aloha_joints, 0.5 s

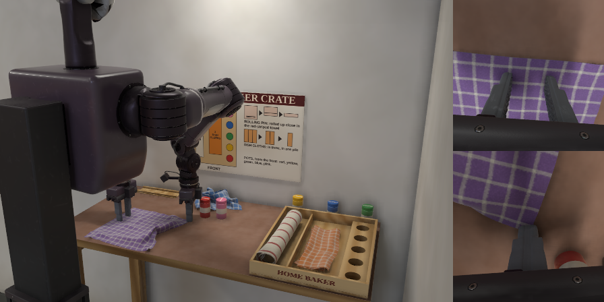R joints 91 -2 -130 74 -50 11 56, 478 6 14, -1 0 -100, 92 40 -1, 0. L joints 82 51 -118 110 -59 -16 60, 377 221 13, 0 0 -100, 100 7 0, 36. Torso joints 830. Base. Camera -674 -824 672, 83 49 -28, 51 -86 0
[1.428, 0.882, -2.054, 1.913, -1.032, -0.277, 1.044, 0.33, 1.583, -0.028, -2.278, 1.298, -0.880, 0.193, 0.979, 0.00, 0.830, 0.000, 0.000, 0.000]

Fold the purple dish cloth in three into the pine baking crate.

[1.425, 0.882, -2.056, 1.911, -1.026, -0.277, 1.040, 0.33, 1.599, 0.018, -2.201, 1.350, -0.954, 0.161, 0.962, 0.33, 0.830, 0.000, 0.000, 0.000]
